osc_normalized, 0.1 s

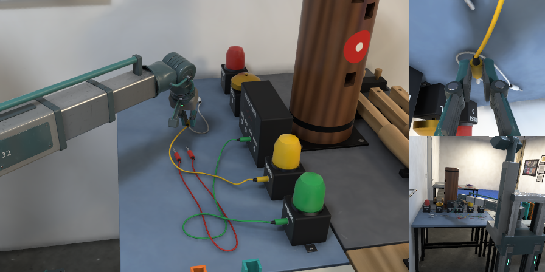R 630 504 79, 17 39 -91, -92 40 0, 13. Base. Camera 470 -678 792, 15 83 -54, 99 -17 1

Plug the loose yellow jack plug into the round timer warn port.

[0.028, -0.049, -0.001, 0.000, 0.002, -0.111, 1.00, 0.000, 0.000, 0.000]
